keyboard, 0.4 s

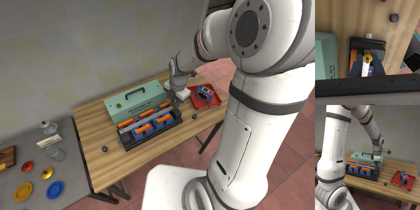R 82 553 428, 0 100 0, 69 0 -73, 21. Base. Head 8 53. Camera 1410, 0 79 61, 100 0 0

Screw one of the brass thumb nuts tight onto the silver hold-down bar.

> e6 x10
